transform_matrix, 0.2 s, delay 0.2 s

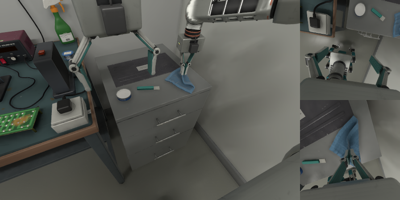R 693 -410 821, 0 0 -100, -20 -98 0, 3. L 491 -65 1017, 0 0 -100, 0 -100 0, 144. Camera 224 -30 1225, 63 -26 -73, -38 -93 0
right matrix: 0.980 -0.200 0.001 0.693 -0.200 -0.980 0.004 -0.410 0.001 -0.004 -1.000 0.821; gripper: 0.003
left matrix: 1.000 0.003 -0.001 0.491 0.003 -1.000 -0.001 -0.065 -0.001 0.001 -1.000 1.017; gripper: 0.144

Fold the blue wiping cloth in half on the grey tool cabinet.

right matrix: 0.978 -0.209 0.001 0.688 -0.209 -0.978 0.004 -0.427 0.000 -0.004 -1.000 0.829; gripper: 0.005
